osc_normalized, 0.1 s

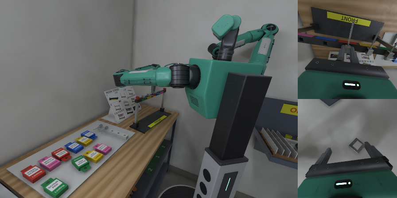R 362 -285 551, 25 -78 -58, 25 63 -74, 110. L 559 228 279, 0 0 -100, -66 75 0, 17. Base. Camera -608 605 608, 91 -27 -31, -25 -96 9

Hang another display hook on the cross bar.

[0.000, 0.000, 0.000, 0.000, 0.000, 0.000, -1.00, 0.001, 0.004, -0.014, 0.000, 0.000, 0.000, 1.00, 0.000, 0.000, 0.000]
